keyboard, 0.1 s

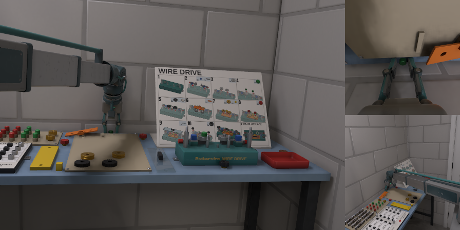R -213 318 1310, -6 94 34, -98 0 -19, 29. Base. Camera 331, 1 19 98, 100 -6 0

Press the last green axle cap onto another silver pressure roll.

> x29
